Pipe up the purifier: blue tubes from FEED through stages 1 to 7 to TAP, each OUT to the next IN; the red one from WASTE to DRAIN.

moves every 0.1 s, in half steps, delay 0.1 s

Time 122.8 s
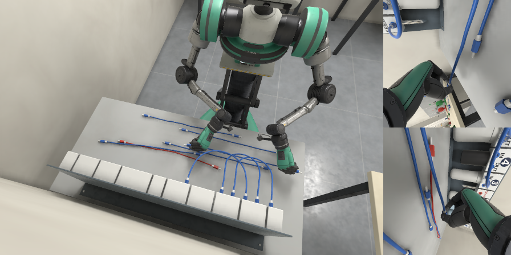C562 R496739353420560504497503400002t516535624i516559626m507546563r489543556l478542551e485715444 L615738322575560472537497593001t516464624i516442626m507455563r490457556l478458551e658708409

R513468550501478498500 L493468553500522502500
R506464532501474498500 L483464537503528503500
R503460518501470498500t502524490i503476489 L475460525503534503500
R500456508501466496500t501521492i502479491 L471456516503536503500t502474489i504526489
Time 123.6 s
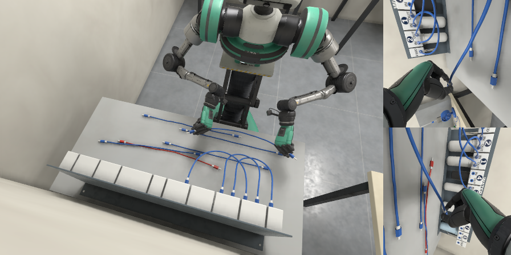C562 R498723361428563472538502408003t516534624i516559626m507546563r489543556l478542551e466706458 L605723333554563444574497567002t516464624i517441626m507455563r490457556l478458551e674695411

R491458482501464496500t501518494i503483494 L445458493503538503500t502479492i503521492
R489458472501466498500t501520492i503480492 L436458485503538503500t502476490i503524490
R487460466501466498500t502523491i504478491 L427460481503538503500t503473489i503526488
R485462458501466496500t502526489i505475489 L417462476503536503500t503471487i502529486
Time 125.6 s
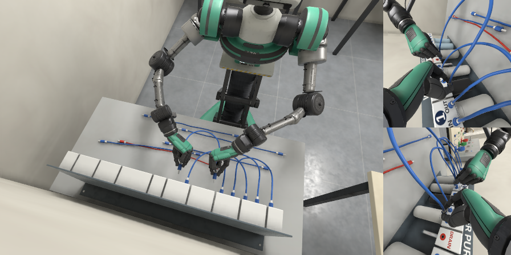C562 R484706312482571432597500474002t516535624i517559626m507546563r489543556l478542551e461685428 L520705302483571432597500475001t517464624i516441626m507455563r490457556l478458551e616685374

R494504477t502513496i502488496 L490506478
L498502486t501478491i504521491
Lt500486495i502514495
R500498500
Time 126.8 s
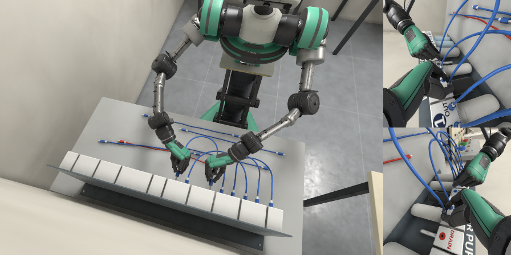C562 R483707307482571432597500475003t517535624i516559626m507546563r489543556l478542551e463684425 L518706298482571432597500475002t517464624i516441626m507455563r490457556l478458551e613684373

R499498494486494503500 L498500492492504502500
R498498490486494503500 L498500490490506502500t500486495
R497498488488494503500 L499498488490504502500
R497500488 L498500486
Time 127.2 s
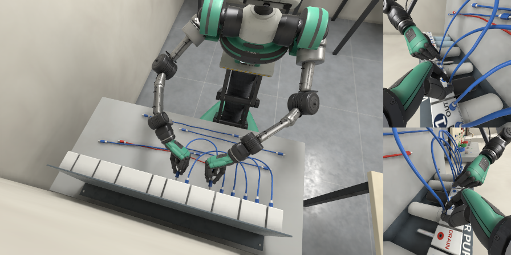C562 R482706306483565426597500478002t517535624i516559626m507546563r489543556l478542551e464686426 L517706296480567429596500472002t517464624i516441626m507455563r490457556l478458551e613685373

R497498488t500514495 L497500488
R498498486 L495498489
R497500488 L498498486t499483494i502517494
R498500490 Lt499481493i503520493
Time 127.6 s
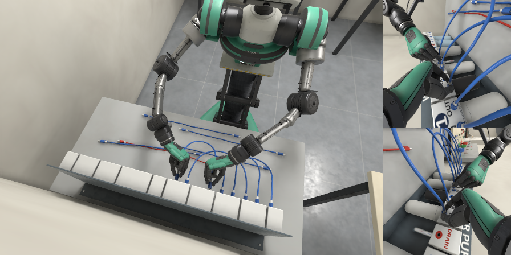C562 R482706304484564425598500479002t517535624i516559626m507546563r489543556l478542551e465685424 L517706295479566428596500472001t519464624i516441626m507455563r490457556l478458551e612684373

Rt500516494i502485494 L501502487t498478491i503523491
Rt500519493i502482493 Lt498476490i504526489
Rt501522492i503479492 Lt499478491i498525489
Rt500524490i504477490 Lt506477490i494524488
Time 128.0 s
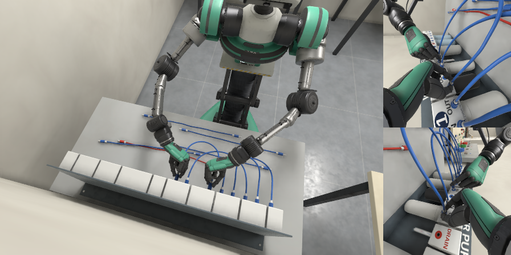C562 R482706303484564425598500479002t518535624i516559625m507546563r489543556l478542551e465685424 L517706293479566428596500472000t511462623i523442627m507455563r490457556l478458551e612683373

R497500497498500500500t500526488i505474488 Lt511475489i500527486
Rt500527488i505472487 Lt512473488i502528486
Li504526488
Lt510471487
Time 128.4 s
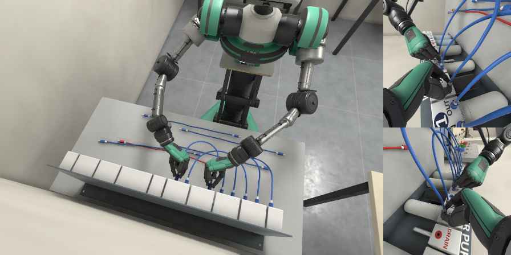C562 R482706303484563424598500479001t517536624i516559626m507546563r489543556l478542551e465685424 L517706293479566428596500472001t512464624i517443626m507455563r490457556l478458551e611683373

hold
Rt501529486i506471486 Lt510468485i504528487
R494502491500498500500t501531485i506469484 L500498492500504500500t511466483i505530485
R492504485500494500500i507468484 L498498484498508500500t511465482i505531484
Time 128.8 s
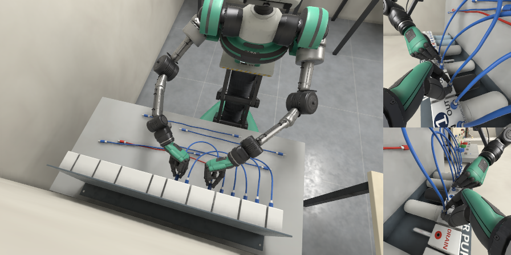C562 R482706303484563424598500479001t518537624i516559626m507546563r489543556l478542551e466685423 L517706293479566428596500472001t513464624i517442626m507455563r490457556l478458551e611683373

R486504477500488500500 L500500475498510500500
R484506471500484500500 L500504467500512500500
R482506470500484500500 L501504465500514500500t508466483
R481508466499486502500t501530485i507467482 L500504461500514500500t506468484
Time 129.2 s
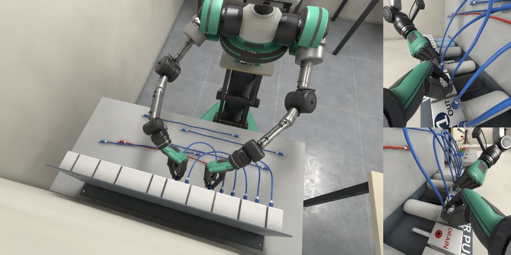C562 R481706301491564423599500489000t519537624i516559626m507546563r489543556l478542551e469683418 L516706291473566430593500464000t519463624i516441626m507455563r490457556l478458551e607680373

R480510464500488502500 L502508460500510500500
R484510469500490500500 L503510464500508500500t500470485i507534483
R485510475500494500500 L503512470500506500500t495472486i507536481
R485510475500496500500 L503512470500504500500
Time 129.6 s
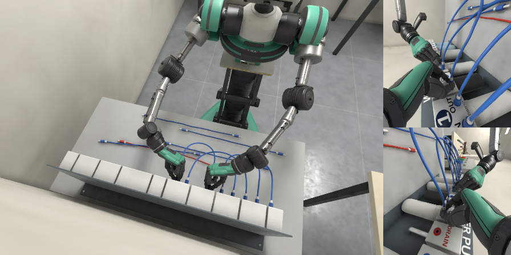C562 R480706299499563423600500498000t523540622i515560626m507546563r489543556l478542551e473679413 L516705289466566432590500456000t525459622i515440626m507455563r490457556l478458551e603676372

L501510471500502500500
hold
hold
hold
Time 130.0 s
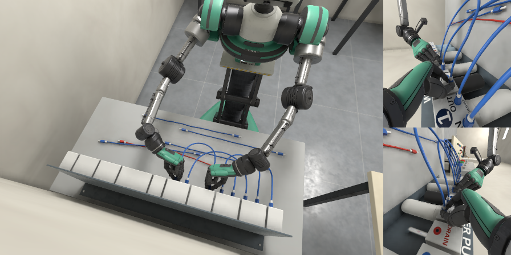C562 R479706299501564423600500501000t524541622i515561626m507546563r489543556l478542551e473678412 L516705288464566433588500453000t525459622i515440626m507455563r490457556l478458551e602675372

Rt496525488 L500512477
Rt496519491i505472488 Lt496480491i505529487
R493508481t499506498i502490497 L499512482t498493498i501510497
R497508486t500499500i499500500 L497510486t500501500i499500500
R502508491t499498500i499500500 L496510493i499499500
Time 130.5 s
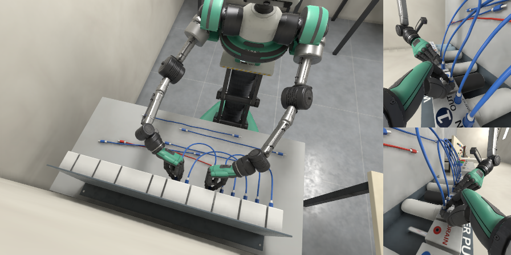C562 R479706299500563423600500500000t525541622i516563626m507546563r489543556l478542551e473678412 L516705288465565433588500453000t526460622i515438627m507455563r490457556l478458551e603675372

R506506499t499498500i500501499 L496508499t499502500i500499500
R508502506500500500500t499498500i500502500 L499504502t499502500i500498500
R506500509t498494501i500505500m500500502r500499501l500499501 L499500502t498506500i500494499m500500502r500501501l500501501
R506498507t495488502i500507500m500498506r500499502 Lt494514501i500490498r500503503l500500503
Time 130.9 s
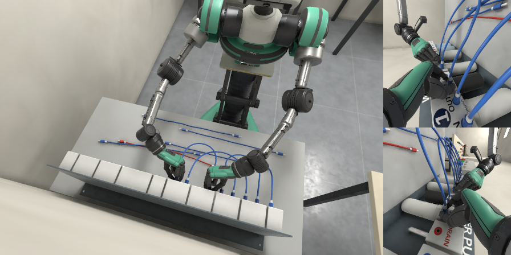C562 R480707299500563423600500500004t524536622i515565626m507546563r489543556l478542551e471680414 L516706288465566433589500454003t525463623i515437627m507455563r490457556l478458551e604677372

R503496503t492491501i500501499m500499505r500498506l501498505 L499496502t493507501i500499499m500502506r500502506l501502505
R501490504t494494501i500500499m500499506r500499504l501499503 L501490504t493507501i500499500m500500506l500501503
R500482508m499500506l501499506 L503482505t492505501m500500506r500500503l501502504
R502472516498502500500t499499500r500500502 L505472513498498500500t492506501r500500502
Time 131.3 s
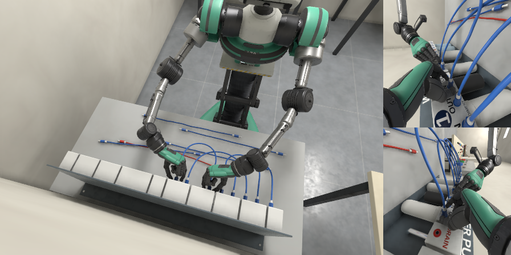C562 R481705300500563423600500500014t516526624i515568625m507544570r490541561l478540555e470681416 L516705289465566433589500454013t520472623i515432626m507456569r490460562l478460555e605677372

R504468526498506500500t499500500m500500503l501499504e468508535 L508466525496494501500t492505501i500501500r500500502l501501503
R508472539494514500500r500500502l500500502e455518559 L515472542492488502500i500501500m499500502r500500502l500500502e566530500
R509482553492522500500m500500501r500500502 L521482557488482503500t501499500r500500502e576540507
R512486563488526501500r500500502 L523488564487478505500t503497500m500500502r500500502l500500501
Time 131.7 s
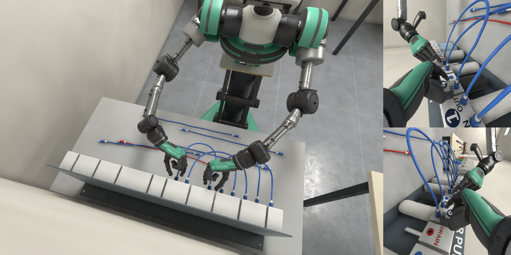C562 R482700307492561421600501490015t515526624i515568625m506544574r490541564l478539559e462684426 L518699296470562427592499461018t512477625i515432626m506456572r490460564l479461559e617683372

R514488563488526501500r500500502 L521490565487478505500
R513494550490520501500l501500500 L516494554491482504500m500501501
R508496533494514500500r500499501 L511496536493488504500m500501501
R504498516 L506498515497494503500
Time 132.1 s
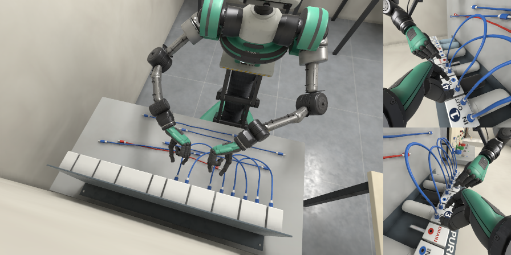C562 R483698317480555419597500476015t515526624i515568625m506544574r490541565l478539560e455686440 L522697306477555420596500473015t515474625i515432626m506456574r490460566l479461560e626690376

L501500504
hold
hold
hold
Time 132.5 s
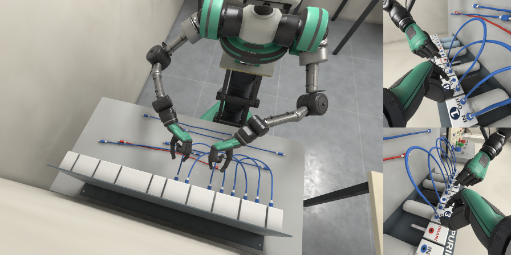C562 R484698318479555419597500475015t515526624i515568625m506544574r490540566l479539559e455686441 L522697307478554419597500474015t515474625i515432626m506457574r490460566l479461560e626691376

hold
hold
B499497500
B498488500
B496476500
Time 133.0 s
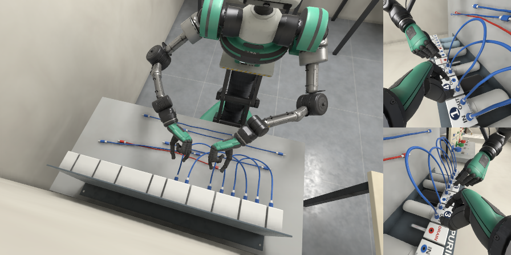C562 R483698318478555419597501475015t515526624i515568625m506544574r490540566l479539559e453686442 L522697307478555419597501474015t515474625i515432626m506457574r490460566l479461560e625691377

B495464500
R489500505498500499500 B493457499
B493454499
B493456499
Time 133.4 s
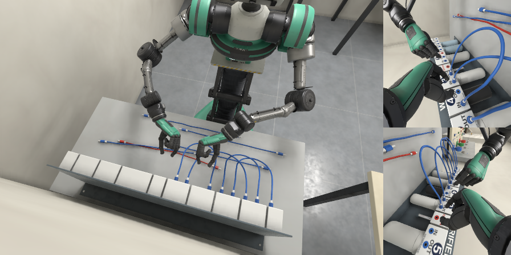C562 R466698326479554419597500474015t515526624i515568625m506544574r490540566l479539559e438686449 L505697315478554419597500474015t515474625i515432626m506457574r490460566l479461560e609691384

B495463500
R506500499 B496473500
B498486500
hold
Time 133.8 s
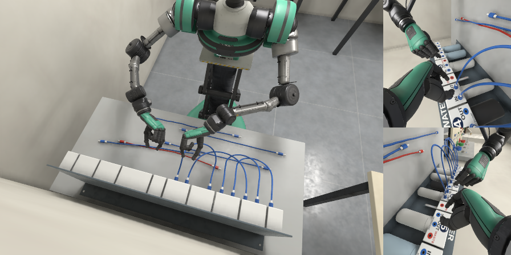C562 R455698331479554419597499474015t515526624i515568625m506544574r490540566l479539559e427686454 L493697319478554419597500474015t515474625i515432626m506457574r490460566l479461560e598691388

hold
hold
hold
hold
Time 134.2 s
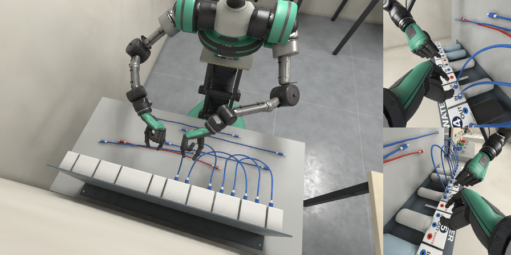C562 R456698330478554419597500474015t515526624i515568625m506544574r490540566l479539559e428686453 L495697319478554419597500474015t515474625i515432626m506457574r490460566l479461560e599691388

hold
hold
hold
hold
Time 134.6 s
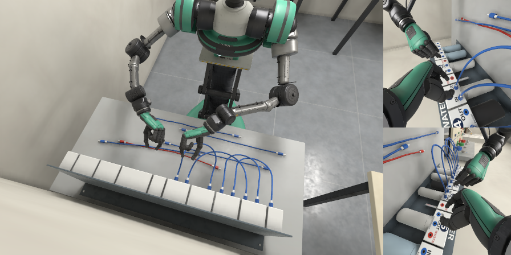C562 R456698330479554419597500474015t515526624i515568625m506544574r490540566l479539559e427686453 L494697319478554419597500474015t515474625i515432626m506457574r490460566l479461560e598691388

hold
R505500503 L509500502
R511500503502502500500 L519500501502498500500
R520500505504504499500 L537502501504494499500
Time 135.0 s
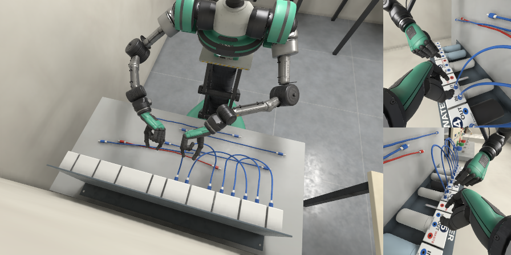C562 R457698331478555419596500473015t515526624i515568625m506544574r490540566l479539559e427686453 L497697319479555419597500475015t515474625i515432626m506457574r490460566l479461560e600691388

R529500507506506499500 L552502501506492499500
R538500511508510498500 L569504503508490498500
R544500511509512496500 L583502503510490499500
R551500514511512495500 L598504502512488499500
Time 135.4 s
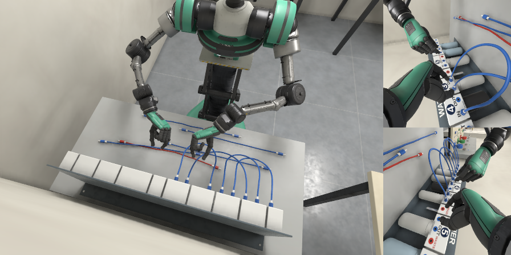C562 R463698332474559423595500468015t515526624i515568625m506544574r490540566l479539559e428687452 L509698320484559421598501480015t515474625i515432626m506457574r490460566l479461560e610692391

R556504517512512497500 L608504501512486497500
R556504519512514497500 L609508505512484497500
R551508522509518496500 L608510509512480497500
R541512531509522496500 L603514515510478498500
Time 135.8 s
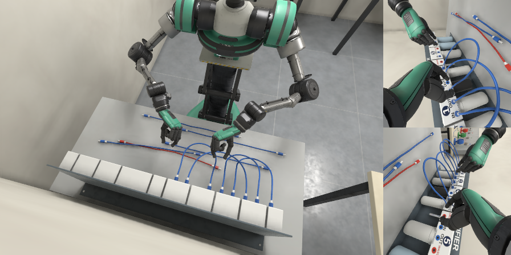C562 R474700336468565431591500458015t515526624i515568625m506544574r490540566l479539559e431689449 L532700321493565425600500492015t515474625i515432626m506457574r490460566l479461560e626690396

R530518538508524498500 L598520520507474496500
R518524547504528501500 L591526526503470497500
R510530553502532501500 L587530533501468498500
R499534560500536502500 L584534538500464498500
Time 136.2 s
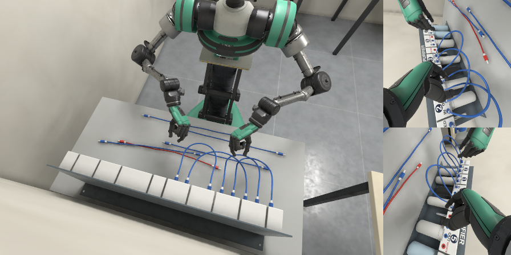C562 R478706347454568442579502439015t515526624i515568625m506544574r490540566l479539559e433694452 L554705327511568427599499514015t515474625i515432626m506457574r490460566l479461560e640689406

R494536564499540502500 L581538541497460497500
R490540565497542503500 L575540543497458497500
R489542561497540505500 L570542540497460497500
R489542552499540504500 L564542533497460497500
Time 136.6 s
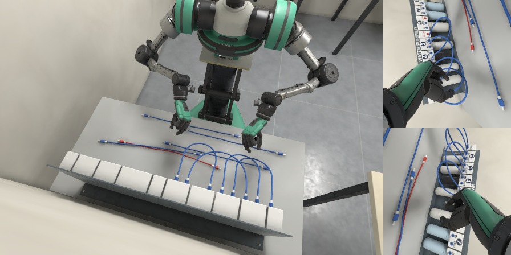C562 R476713359440566454562501422015t515526624i515568625m506544574r490540566l479539559e436701460 L567712335529566431593498538015t515474625i515432626m506457574r490460566l479461560e649689417

R489544544501540504500 L558544524497458497500
R490546532501542504500 L548544517497458497500
R490548523501542506500 L540546510497458495500
R491546515500540506500 L534546504499460494500
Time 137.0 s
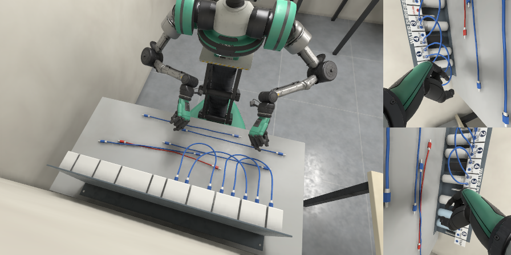C562 R473721367428564473537502407015t515526624i515568625m506544574r490540566l479539559e443708462 L579721339549564441578498562015t515474625i515432626m506457574r490460566l479461560e648694423

R491546506500540506500 L527548499499460494500
R490546501501540504500 L523548494499460494500
R489546499501540504500 L520548491499460496500
R487544489501538504500 L518544481499462496500
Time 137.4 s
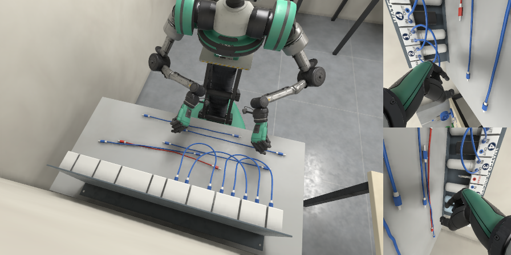C562 R471731369421562494509503400015t515526624i515568625m506544574r490540566l479539559e452713458 L585731339565562456558497582015t515474625i515432626m506457574r490460566l479461560e639703423

R484542477501534504500 L513542472499464496500
R483538467501530504500 L509536463497470497500
R483534465501526504500 L504530460499474496500
R484526463500520502500 L500522459499480496500
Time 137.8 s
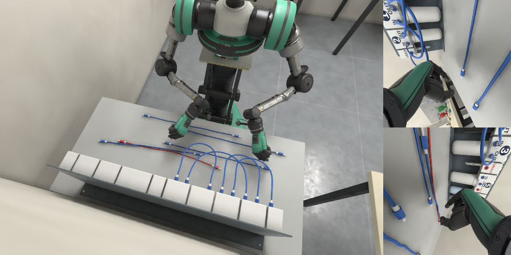C562 R467739364420559513487504401015t515526624i515568625m506544574r490540566l479539559e461715451 L588738333575560472538496593015t515474625i515432626m506457574r490460566l479461560e628709420

R484520463500514500500e518490464 L498516459500486498500
R488512468500508500500 L497510466498492500500
R490508476500504500500 L497506474498496500500
L497502486500498500500
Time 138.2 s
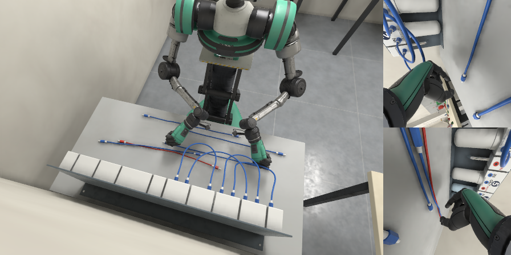C562 R464742357421559519479504402015t515526624i515568625m506544574r490540566l479539559e464713445 L587741325578559477530497595015t515474625i515432626m506457574r490460566l479461560e621710415

L499500496
R500500500
hold
hold
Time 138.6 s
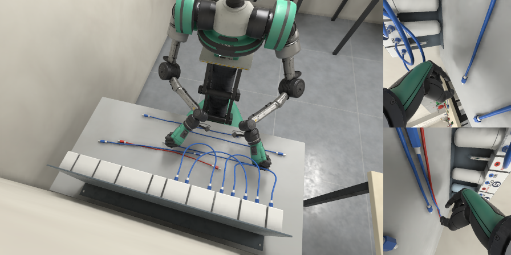C562 R464742357421559519479504402015t515526624i515568625m506544574r490540566l479539559e465713444 L587741325578559478530496595015t515474625i515432626m506457574r490460566l479461560e620710415

R500498500
Lm499500501
hold
R500502500t500498500i500501500 L500500500
R500510500 L500510500m500499500
R500520502 L498522500
R500534502 L496536501
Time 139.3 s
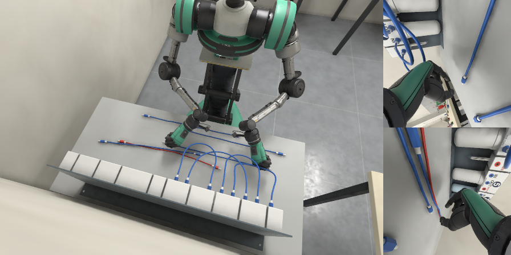C562 R464743357421559519479504402017t515524624i515569625m506544574r490540566l479539559e465713445 L587743325578559478530496595015t515474625i515432626m506456575r490460566l479461560e620711415

R500544502500502500500 L496542499500498500500
R500544502 L498542499
R502538501 L498536499
R502528501 L498528500
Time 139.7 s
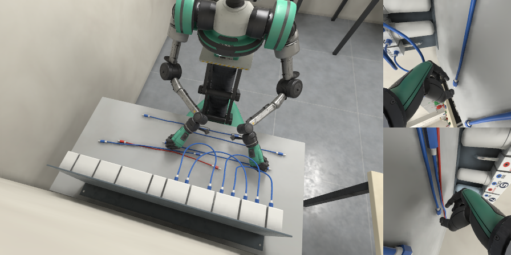C562 R464752357422559520478504402017t515524624i515569625m506544574r490540566l479539559e467714445 L587751325578559479529496596015t515474625i515432626m506456575r490460566l479461560e617712416

R500520502 L499520502
R500512502 L500512502m500501500
R500508500 L500508500
R500508500
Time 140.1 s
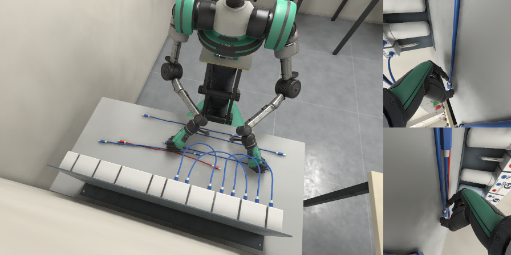C562 R464755358421559519478503402017t515524624i515569625m506544574r490540566l479539559e468714446 L586754325578559478529497596015t515474625i515432626m506456575r490460566l479461560e617713416

Rt500501500
Rt500505499i501496499m500500499r500500499l500500499
Rt501510498i502492498m500500497r500500497l500500497
Rt501510498i502490498
